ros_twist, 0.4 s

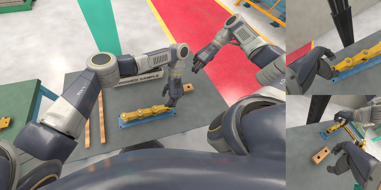R 471 -413 177, 0 0 -100, -42 91 -1, 48, tips 15 15 125, 24 78 125, 6 79 125, -10 40 66, -22 39 60. L 311 -167 161, -3 20 -98, 99 10 -1, 43, tips 15 -18 124, 24 -76 126, 7 -75 126, -10 -40 63, -22 -40 57. Base. Head -9 62. Camera 97 -13 660, 46 -7 -88, -16 -99 0

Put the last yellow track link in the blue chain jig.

right_twist: {linear: {x: 0.000, y: 0.000, z: 0.000}, angular: {x: 0.00, y: 0.00, z: 0.00}}
right_gripper: {position: 0.048}
right_thumb: {thumb_x: 0.000, thumb_y: 0.000, thumb_z: 0.000}
right_index: {index_x: 0.000, index_y: 0.000, index_z: 0.000}
right_middle: {middle_x: 0.000, middle_y: 0.000, middle_z: 0.000}
right_ring: {ring_x: 0.000, ring_y: 0.000, ring_z: 0.000}
right_little: {little_x: 0.000, little_y: 0.000, little_z: 0.000}
left_twist: {linear: {x: 0.111, y: -0.057, z: 0.140}, angular: {x: -0.43, y: -0.07, z: 0.00}}
left_gripper: {position: 0.043}
left_thumb: {thumb_x: 0.000, thumb_y: 0.000, thumb_z: 0.000}
left_index: {index_x: 0.000, index_y: 0.000, index_z: 0.000}
left_middle: {middle_x: 0.000, middle_y: 0.000, middle_z: 0.000}
left_ring: {ring_x: 0.000, ring_y: -0.001, ring_z: 0.006}
left_little: {little_x: -0.001, little_y: 0.003, little_z: 0.002}
cmd_vel: {linear: {x: 0.000, y: 0.000}, angular: {z: 0.000}}
head: {pan: 0.00, tilt: 0.00}
